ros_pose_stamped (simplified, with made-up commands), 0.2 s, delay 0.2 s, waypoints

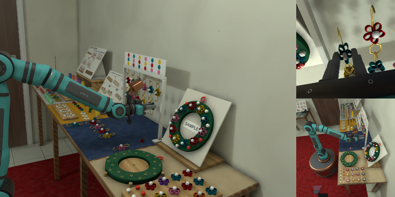R 836 -78 205, 100 0 1, 0 100 0, 26. Base. Camera 91 -1139 601, 54 80 -26, 84 -54 6
pose: {position: {x: 0.8363, y: -0.0782, z: 0.2050}, orientation: {x: -0.002, y: 0.705, z: 0.001, w: 0.710}}
gripper: {position: 0.0258}
base: {forward: 0.0000, left: 0.0000, turn_left: 0.000}

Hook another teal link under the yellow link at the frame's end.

pose: {position: {x: 0.8596, y: -0.0790, z: 0.1970}, orientation: {x: 0.001, y: 0.706, z: 0.001, w: 0.709}}
gripper: {position: 0.0218}
base: {forward: 0.0010, left: -0.0001, turn_left: 0.000}
